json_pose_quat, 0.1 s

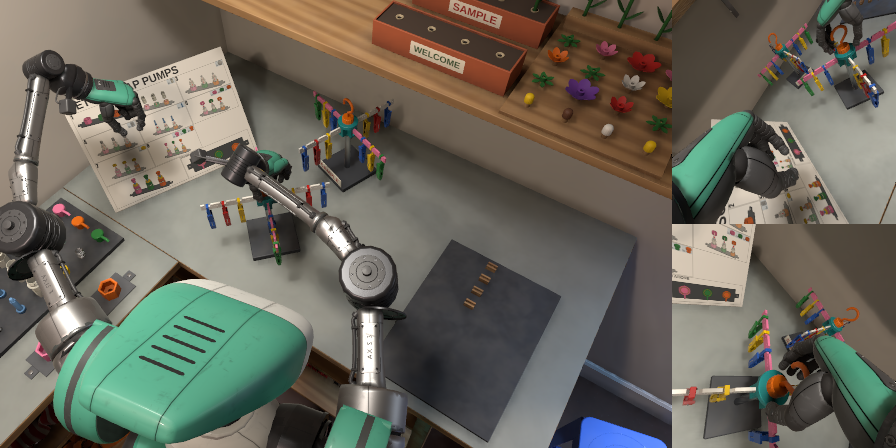R 585 185 205, 1 0 -100, 100 7 1, 46, tips 15 16 124, 21 77 125, 4 77 125, -13 78 122, -28 79 109. L 576 499 291, 0 0 -100, -71 71 -1, 9, tips 15 -30 124, 15 -65 126, 7 -43 74, -10 -41 66, -22 -39 60. Base. Camera -103 -246 1181, 54 20 -82, 35 -94 0
{"right": {"position": [0.585, 0.185, 0.205], "rotation": [0.003, 0.681, 0.732, 0.003], "gripper": 0.046, "thumb": [0.015, 0.016, 0.124], "index": [0.021, 0.077, 0.125], "middle": [0.004, 0.077, 0.125], "ring": [-0.013, 0.078, 0.122], "little": [-0.028, 0.079, 0.109]}, "left": {"position": [0.576, 0.499, 0.291], "rotation": [0.000, -0.382, 0.924, -0.003], "gripper": 0.009, "thumb": [0.015, -0.030, 0.124], "index": [0.015, -0.065, 0.126], "middle": [0.007, -0.043, 0.074], "ring": [-0.010, -0.041, 0.066], "little": [-0.022, -0.039, 0.060]}, "base": [0.000, 0.000, 0.000]}

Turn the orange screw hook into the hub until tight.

{"right": {"thumb": [0.016, 0.016, 0.124]}, "left": {"rotation": [0.000, -0.383, 0.924, -0.002], "thumb": [0.016, -0.030, 0.124], "index": [0.015, -0.064, 0.126], "middle": [0.006, -0.043, 0.074], "little": [-0.021, -0.039, 0.059]}}
